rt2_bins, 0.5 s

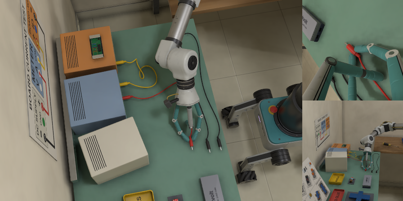R 553 139 16, 0 68 -73, 1 -73 -68, 37, tips 0 53 155, 10 5 201, -9 4 201. Camera 719 504 1351, -4 -37 -93, -99 15 -2

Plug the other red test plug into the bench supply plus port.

0 130 127 160 129 128 101 223 128 128 128 128 128 128 128 128 128
